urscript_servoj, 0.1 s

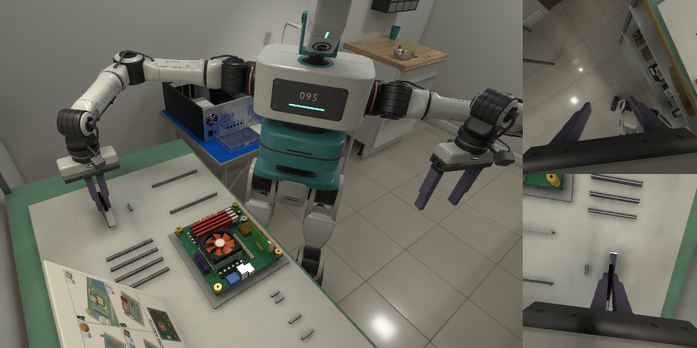R joints 99 77 -103 88 -88 85 -38, 439 -502 66, 1 0 -100, 76 -65 1, 10. L joints 118 87 -92 128 108 -109 -109, 300 368 199, 0 0 -100, 45 -89 0, 90. Torso joints 362. Base. Camera 950 28 703, -77 -13 -63, -23 97 7
servoj([1.7238, 1.3442, -1.7912, 1.5419, -1.5385, 1.4918, -0.6701]) # right
rq_move(235) # right
servoj([2.0583, 1.5141, -1.6049, 2.2319, 1.8783, -1.9057, -1.9090]) # left
rq_move(77) # left
set_torso([0.362])
set_base([0.000, 0.000, 0.0000])

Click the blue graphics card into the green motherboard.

servoj([1.7727, 1.3397, -1.7843, 1.5450, -1.5260, 1.5489, -0.6615]) # right
rq_move(254) # right
servoj([2.0575, 1.5143, -1.6056, 2.2322, 1.8773, -1.9047, -1.9093]) # left
